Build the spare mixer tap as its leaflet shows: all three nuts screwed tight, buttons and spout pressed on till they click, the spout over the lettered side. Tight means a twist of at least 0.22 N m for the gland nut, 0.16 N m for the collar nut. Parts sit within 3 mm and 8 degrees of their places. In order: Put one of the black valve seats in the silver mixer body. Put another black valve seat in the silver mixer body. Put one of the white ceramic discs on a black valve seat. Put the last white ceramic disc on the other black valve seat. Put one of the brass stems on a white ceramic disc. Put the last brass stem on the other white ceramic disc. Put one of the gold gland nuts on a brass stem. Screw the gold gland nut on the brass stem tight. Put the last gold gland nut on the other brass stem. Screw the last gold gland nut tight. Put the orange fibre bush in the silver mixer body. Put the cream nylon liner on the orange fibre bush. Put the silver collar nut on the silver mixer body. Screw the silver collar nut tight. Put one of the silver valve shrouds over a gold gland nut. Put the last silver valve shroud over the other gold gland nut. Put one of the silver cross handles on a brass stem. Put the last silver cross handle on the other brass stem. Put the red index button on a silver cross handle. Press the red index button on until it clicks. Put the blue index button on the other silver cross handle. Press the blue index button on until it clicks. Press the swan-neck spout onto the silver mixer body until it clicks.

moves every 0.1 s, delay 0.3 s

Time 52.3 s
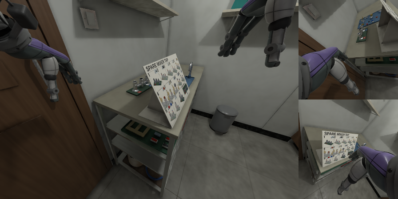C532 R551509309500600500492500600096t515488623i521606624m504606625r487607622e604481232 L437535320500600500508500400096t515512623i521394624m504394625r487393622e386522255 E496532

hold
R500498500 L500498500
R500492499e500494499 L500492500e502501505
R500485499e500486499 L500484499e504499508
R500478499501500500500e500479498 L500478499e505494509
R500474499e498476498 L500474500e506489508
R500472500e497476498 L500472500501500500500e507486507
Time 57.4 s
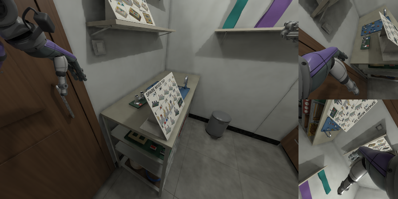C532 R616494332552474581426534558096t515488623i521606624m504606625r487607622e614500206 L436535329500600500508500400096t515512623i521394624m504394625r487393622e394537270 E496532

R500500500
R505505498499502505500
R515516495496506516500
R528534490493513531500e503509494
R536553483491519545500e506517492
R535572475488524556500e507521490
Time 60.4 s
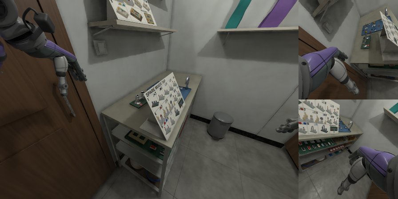C532 R617571296500600500509500600096t515488623i521606624m504606625r487607622e619519198 L436535329500600500508500400096t515512623i521394624m504394625r487393622e394537270 E496532

B499484514
B499483515
B499482516
B499480518
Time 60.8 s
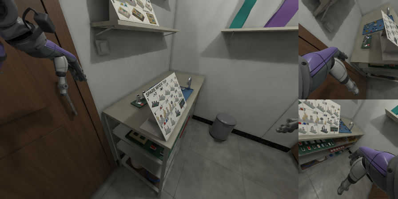C532 R617571296500600500509500600096t515488623i521606624m504606625r487607622e619519198 L436535329500600500508500400096t515512623i521394624m504394625r487393622e394537271 E496532

B499479519
B499478520
B499477521
B498476522
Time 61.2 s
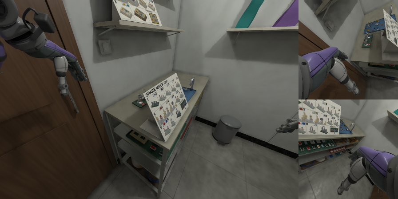C532 R617571296500600500509500600096t515488623i521606624m504606625r487607622e620519198 L436535329500600500508500400096t515512623i521394624m504394625r487393622e394537270 E496532

B498474523
B498474524
B499472525
B499471526
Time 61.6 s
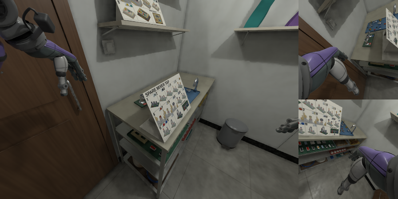C532 R617571296500600500509500600096t515488623i521606624m504606625r487607622e620519198 L436535329500600500508500400096t515512623i521394624m504394625r487393622e394537270 E496532

B499470527
B498470528
B498469529
B498467529
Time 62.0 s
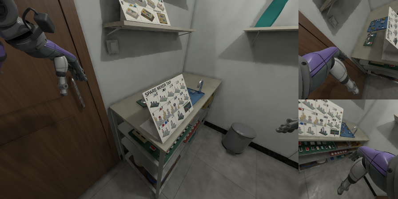C532 R617571296500600500509500600096t515488623i521606624m504606625r487607622e620519198 L436535329500600500508500400096t515512623i521394624m504394625r487393622e394537270 E496532

B499466530
B499466531
B499465532
B498464532
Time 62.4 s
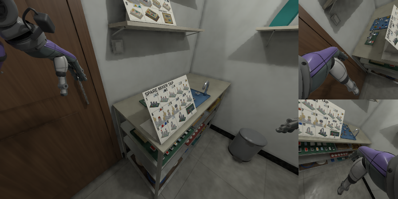C532 R617571296500600500510500600096t515488623i521606624m504606625r487607622e620519198 L436535329500600500508500400096t515512623i521394624m504394625r487393622e394537270 E496532

B498464533
B498463534
B498462534
B498461535
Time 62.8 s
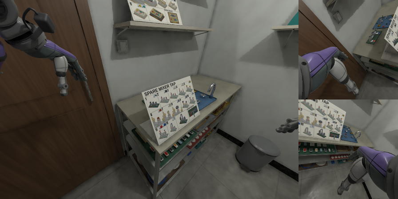C532 R617571296500600500509500600096t515488623i521606624m504606625r487607622e620519198 L436535329500600500508500400096t515512623i521394624m504394625r487393622e394537270 E496532

B499460536
B499459537
B498459536
B498459537
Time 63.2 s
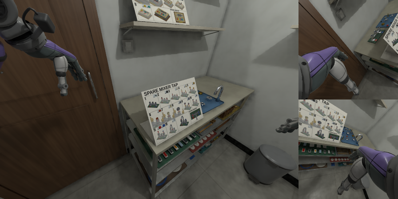C532 R617571296500600500509500600096t515488623i521606624m504606625r487607622e619519198 L436535329500600500508500400096t515512623i521394624m504394625r487393622e393537270 E496532

B498459538
B498459538
B498458537
B499457538
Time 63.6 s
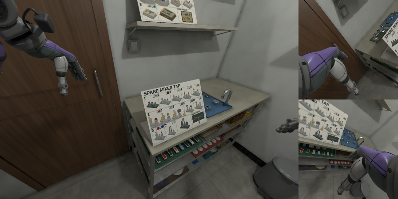C532 R617571296500600500509500600096t515488623i521606624m504606625r487607622e620519198 L436535329500600500508500400096t515512623i521394624m504394625r487393622e394537270 E496532

B499457539
B498457540
B498457539
B498456539
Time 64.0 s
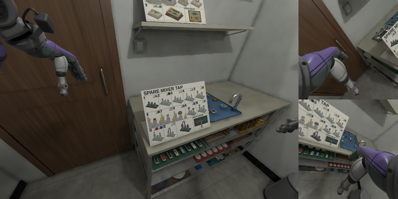C532 R617571296500600500509500600096t515488623i521606624m504606625r487607622e620519198 L436535329500600500508500400096t515512623i521394624m504394625r487393622e394537270 E496532

B498455540
B498455540
B499456540
B499456541
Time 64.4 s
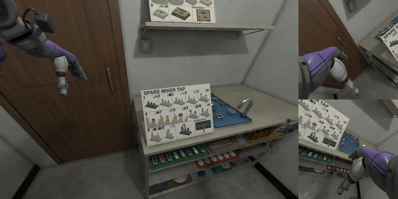C532 R617571296500600500510500600096t515488623i521606624m504606625r487607622e622519200 L436535329501600500508500400096t515512623i521394624m504394625r487393622e395537269 E496532

B498456541
B498456540
B498456539
B498455540
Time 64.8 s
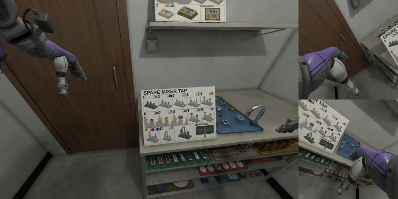C532 R617571296500600500509500600096t515488623i521606624m504606625r487607622e620519198 L436535329500600500508500400096t515512623i521394624m504394625r487393622e394537270 E496532

B498457539
B499458538
B499457538
B498457539
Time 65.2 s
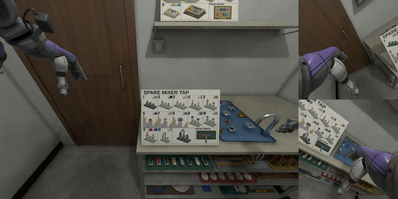C532 R617571296500600500509500600096t515488623i521606624m504606625r487607622e619519198 L436535329500600500508500400096t515512623i521394624m504394625r487393622e393537270 E496532

B498457539
B498457539
B498458538
B498460537
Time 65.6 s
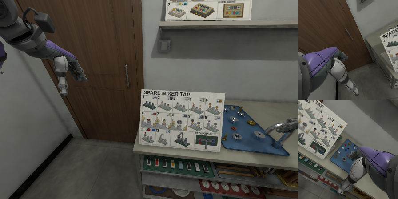C532 R617571296500600500509500600096t515488623i521606624m504606625r487607622e622519199 L436535329500600500508500400096t515512623i521394624m504394625r487393622e395537269 E496532

B499460536
B499460536
B498460535
B498461535
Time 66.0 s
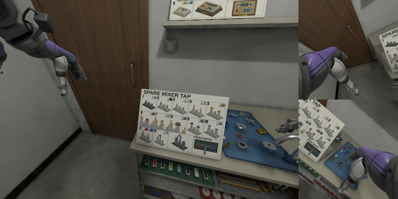C532 R617571296500600500509500600096t515488623i521606624m504606625r487607622e622519200 L436535329500600500508500400096t515512623i521394624m504394625r487393622e395537269 E496532

B498462534
B498463534
B498463534
L501500500 B499465532
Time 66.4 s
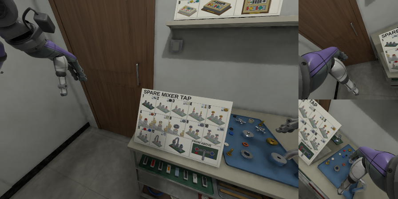C532 R617571296500600500509500600096t515488623i521606624m504606625r487607622e619519198 L436535329500600500508500400096t515512623i521394624m504394625r487393622e393537270 E496532

B499465531
B498466531
B498466531
B498467530
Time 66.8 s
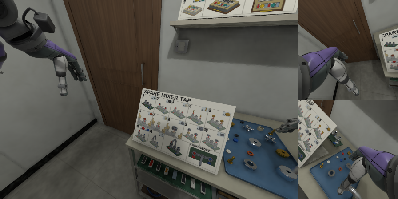C532 R616571296500600500509500600096t515488623i521606624m504606625r487607622e621519199 L436535329500600500508500400096t515512623i521394624m504394625r487393622e394537269 E496532

B499468528
B499470527
B499471527
B498471526
